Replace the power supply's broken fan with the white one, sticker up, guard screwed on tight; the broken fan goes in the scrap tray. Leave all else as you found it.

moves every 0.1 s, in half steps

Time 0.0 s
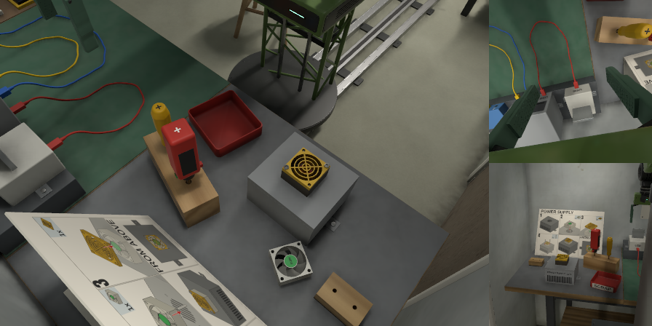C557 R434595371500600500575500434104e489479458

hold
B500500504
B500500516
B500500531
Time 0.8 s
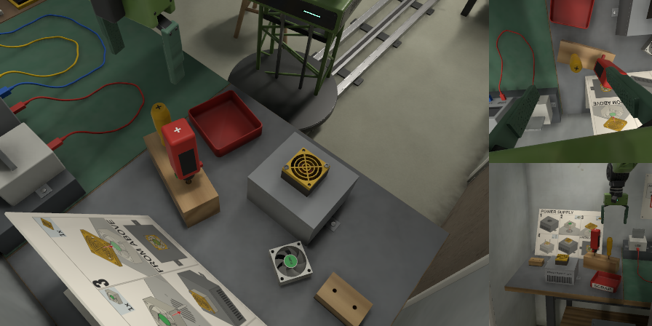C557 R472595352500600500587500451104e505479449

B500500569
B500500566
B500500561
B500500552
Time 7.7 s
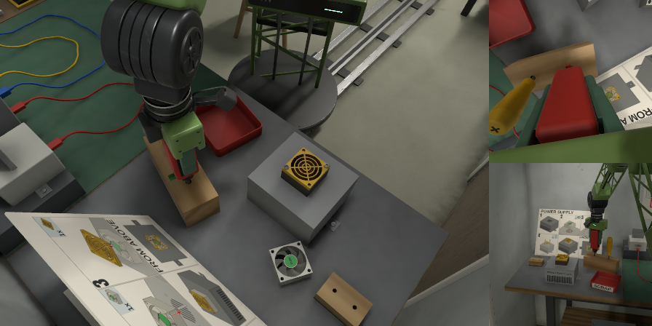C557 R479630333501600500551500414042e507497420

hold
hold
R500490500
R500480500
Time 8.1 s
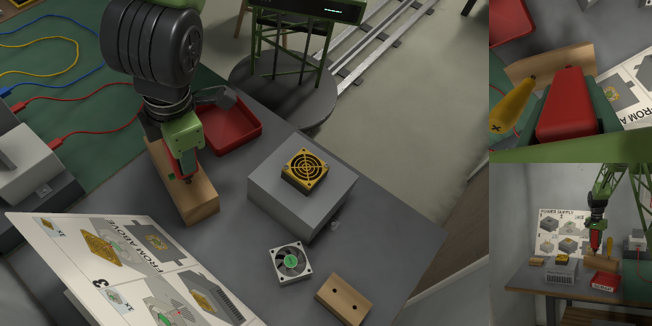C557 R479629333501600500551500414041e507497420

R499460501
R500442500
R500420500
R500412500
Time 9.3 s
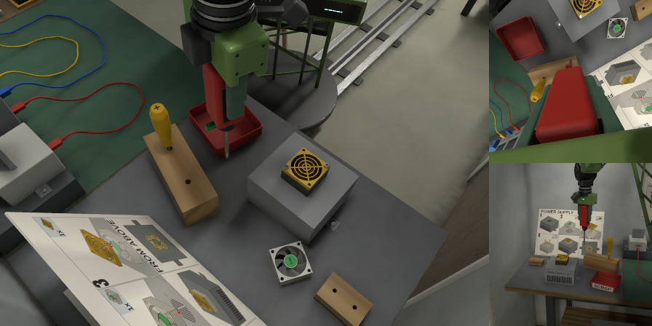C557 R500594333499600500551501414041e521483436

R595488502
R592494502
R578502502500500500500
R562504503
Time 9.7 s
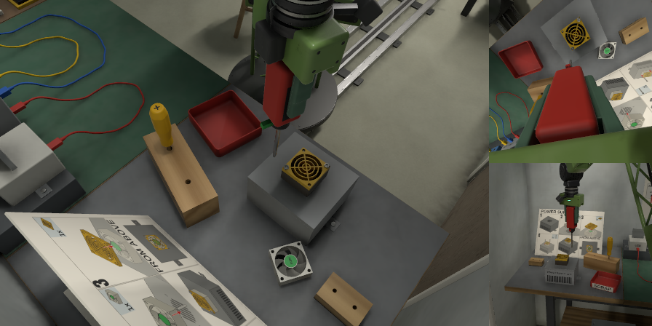C557 R519594334498600500551501414041e530481438

R541508502
R520510500
R506506500
R503500500
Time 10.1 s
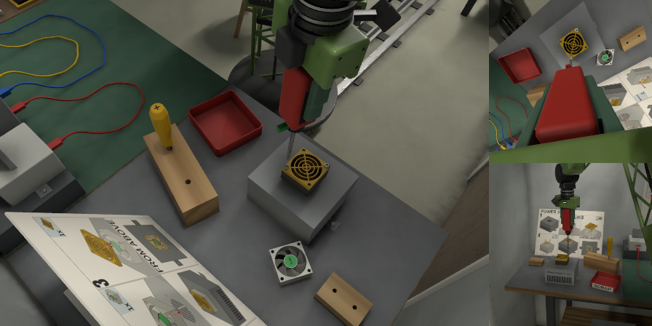C557 R523596334499600500551501414041e533481437

hold
hold
R499506501
R499514501
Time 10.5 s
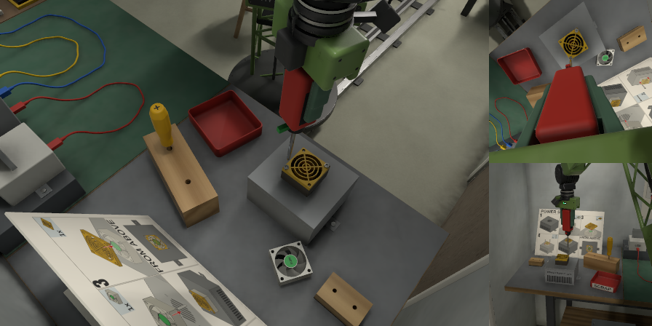C557 R523597334499600500551500414041e533481437

R499518499
R500516500
R500514500
R500510500
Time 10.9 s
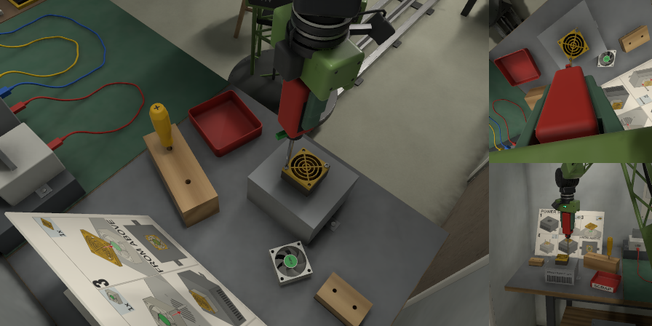C557 R523601334499600500551500414041e533482436

R500508500
R500508500
R500510500
R500512500
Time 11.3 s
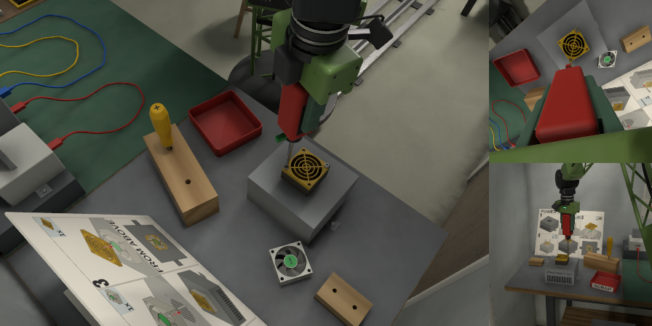C557 R523602334499600500551500414041e533483435

R500514500
R500516500
R500518500
R500518500500500500500
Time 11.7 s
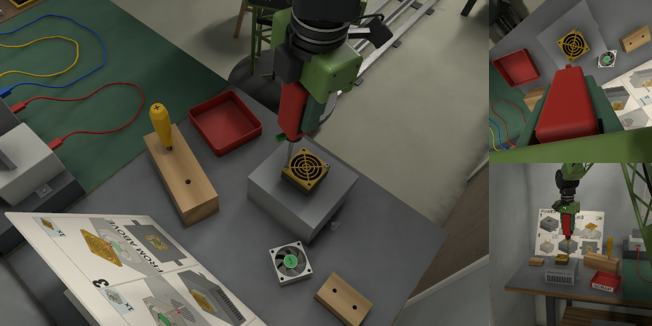C557 R523602334499600499551500414041e533483435

hold
hold
hold
hold
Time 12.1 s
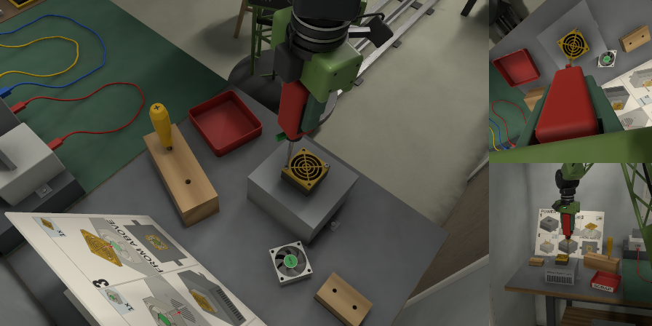C557 R523602334499600499551500414041e533482435

hold
hold
hold
hold
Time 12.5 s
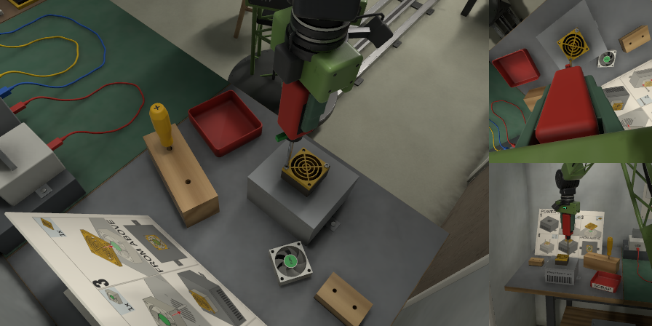C557 R523602334499600499551500414041e533483435

hold
hold
hold
R499518499
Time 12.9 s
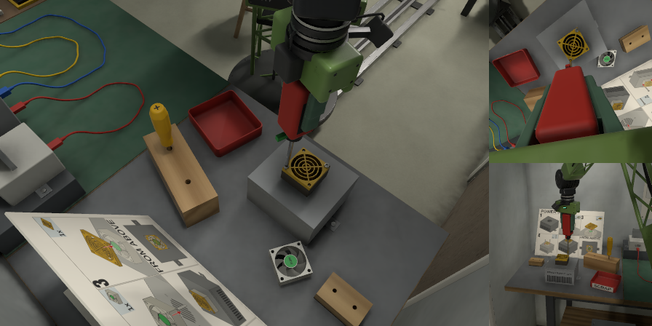C557 R523602334499600499551500414041e533482435

hold
hold
hold
hold
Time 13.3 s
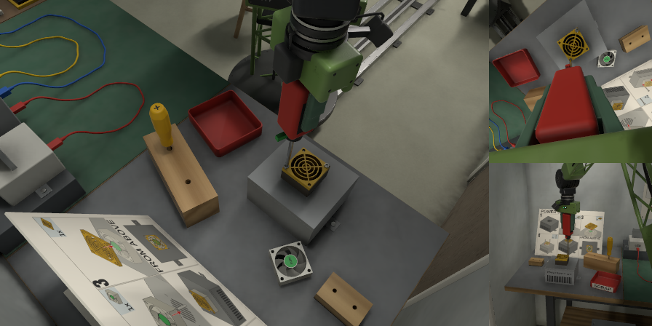C557 R523601334499600499551500414041e533483435

hold
R501518499
hold
hold
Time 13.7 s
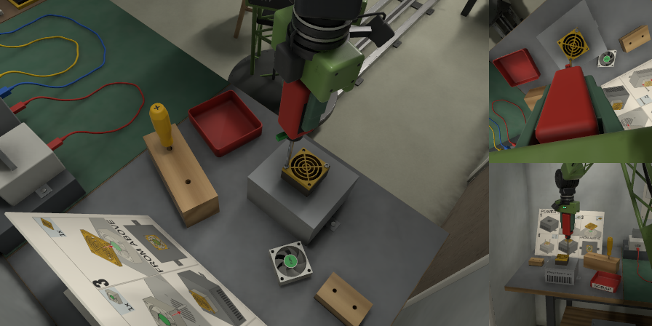C557 R524601334498600499551500414041e533482435

hold
R499518499
hold
hold
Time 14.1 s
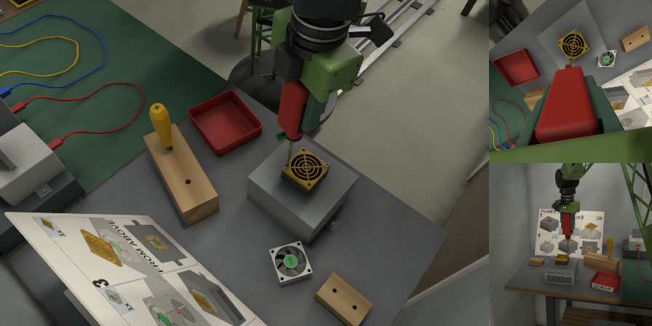C557 R523601334499600499551500414041e533483435

hold
hold
hold
hold
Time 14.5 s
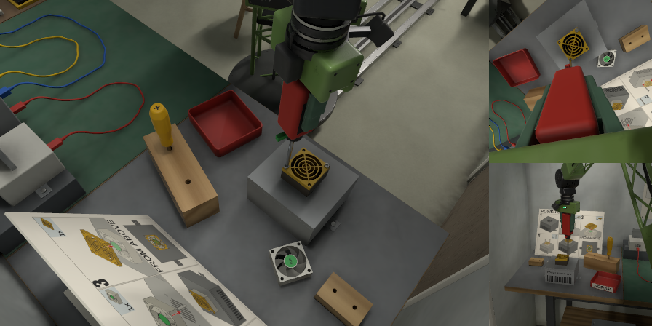C557 R523601334499600499551500414041e533483435

hold
R500508500
R500498500
R506486500
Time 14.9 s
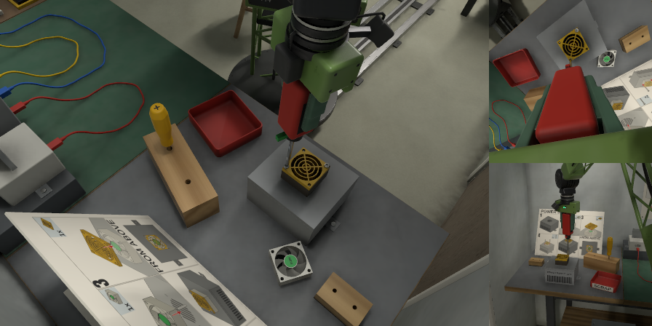C557 R524601334499600499551500414041e533483436

R517474500
R540474503
R558484505
R566496505
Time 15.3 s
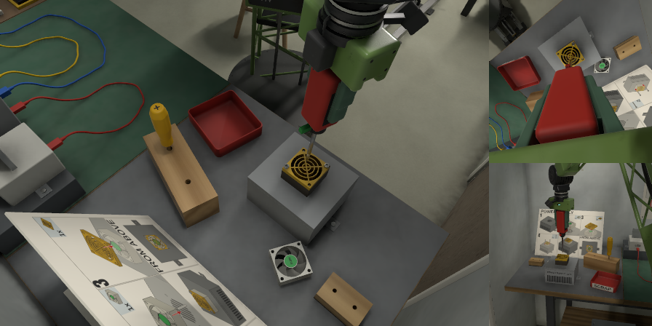C557 R533597335498600499551500414041e537481438

R561506505
R542512503
R518514502
R506512500
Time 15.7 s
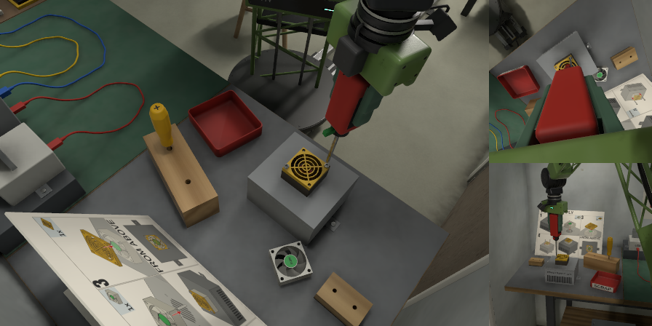C557 R541600335499600499551500414041e541481437

R503510500
R501510501
R499510501
R500510500
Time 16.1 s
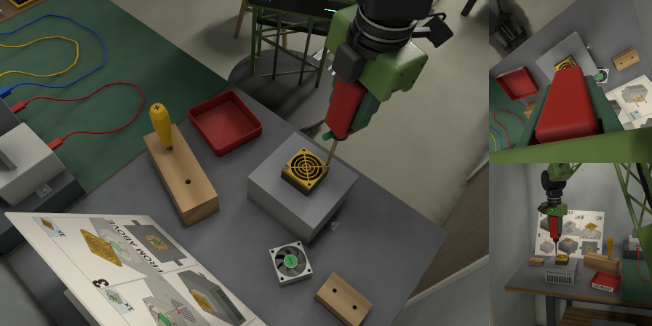C557 R541602335499600499551500414041e541482436

R500510500
R500514500
R500516500
hold
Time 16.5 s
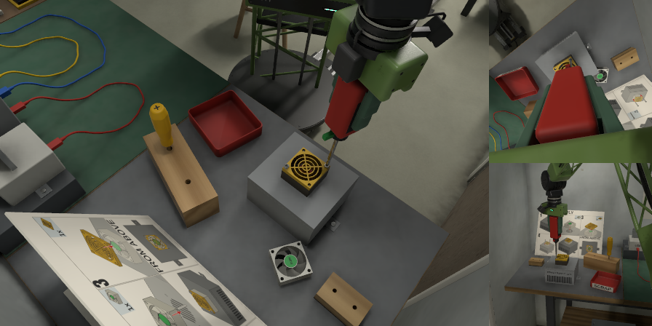C557 R541602335498600499551500414041e541482436

hold
hold
hold
hold
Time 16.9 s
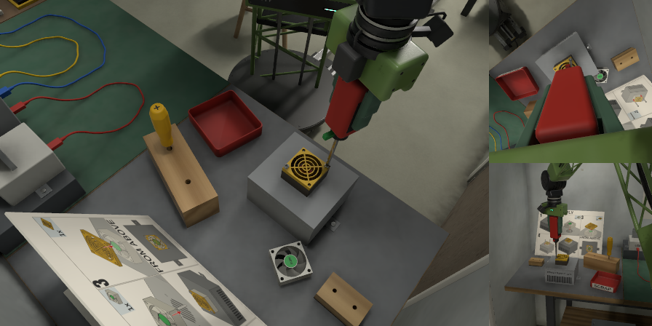C557 R541602335499600499551500414041e541482436

hold
hold
hold
hold
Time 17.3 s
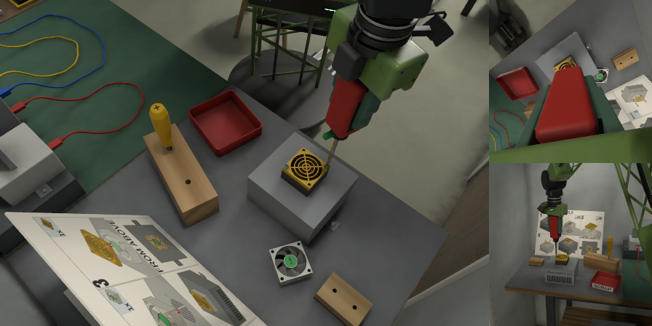C557 R541602335499600499551500414041e541482436

hold
hold
hold
hold
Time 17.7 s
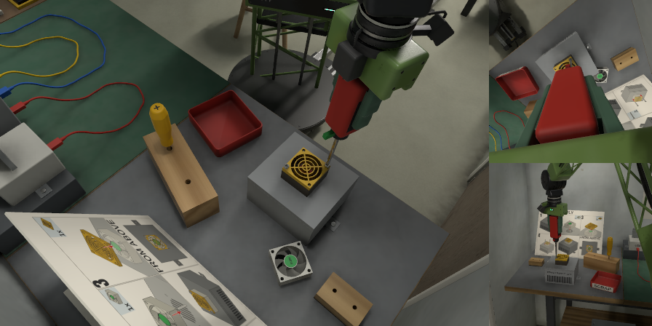C557 R541601335499600499551500414041e541482437

hold
hold
R500518500
hold
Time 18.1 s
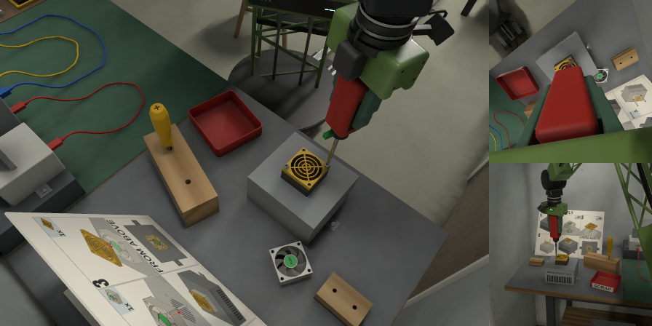C557 R541601335499600499551500414041e541481437

hold
hold
hold
hold
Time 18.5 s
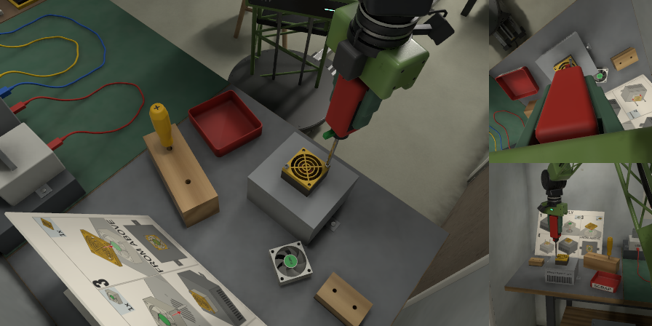C557 R541601335499600499551500414041e541481437

hold
R500518500
hold
hold
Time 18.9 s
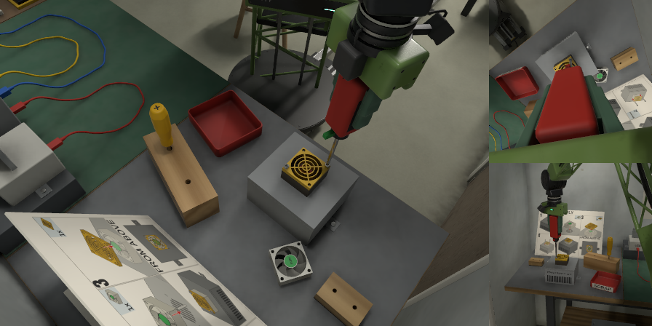C557 R541601335499600499551500414041e541481437

hold
hold
hold
R500508500
